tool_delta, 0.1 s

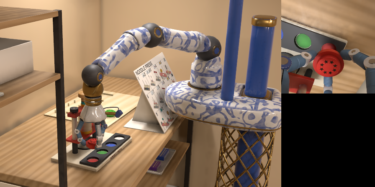R -150 633 1351, 1 100 1, -55 1 -83, 50, tips 0 -32 147, 28 16 146, -30 17 146. Base. Camera 725, 1 31 95, 100 -3 0

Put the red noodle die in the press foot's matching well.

R499502529499500500485t500510497i486493495m514493495 B500500500
